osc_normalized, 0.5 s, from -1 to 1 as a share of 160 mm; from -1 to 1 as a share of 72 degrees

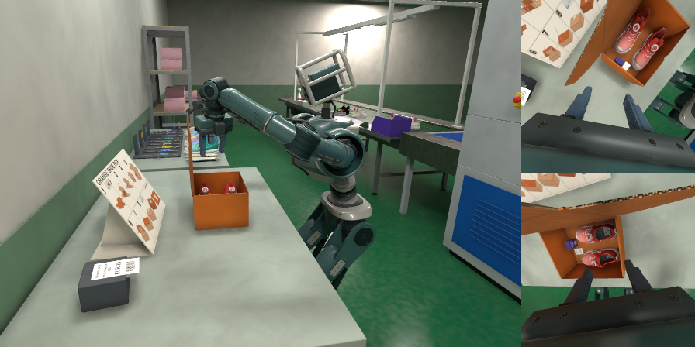R 495 -124 284, -2 22 -97, 6 -97 -23, 58. L 506 238 326, 7 -25 -96, -91 -41 4, 58. Base. Camera 548 1326 587, -18 -94 -30, -98 18 1

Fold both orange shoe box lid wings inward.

[0.030, -0.392, 0.174, 0.000, -0.114, 0.503, -0.06, 0.312, 0.040, 0.012, 0.035, 0.003, -0.218, -0.05, 0.000, 0.000, 0.000]
